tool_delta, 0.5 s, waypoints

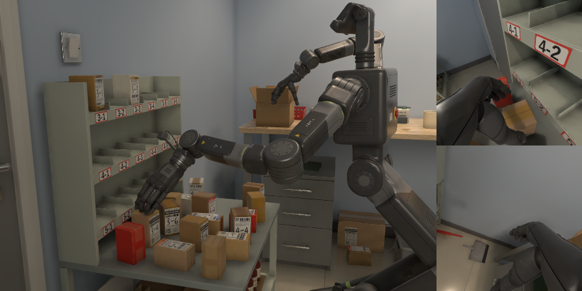R 310 167 1863, 0 100 0, -86 0 51, 96, tips 15 -12 123, 21 106 124, 4 106 125, -13 107 122, -28 104 102. L -214 400 1152, -41 89 20, 44 0 90, 77, tips 15 -1 125, 21 -93 126, 4 -92 126, -13 -93 122, -28 -93 108. Base. Camera 1237, 0 19 98, 100 1 0

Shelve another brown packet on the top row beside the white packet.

R500500500t500500500 L486499561500500500500t500500500i500500500m500500500r500500500l500499500 B500500500
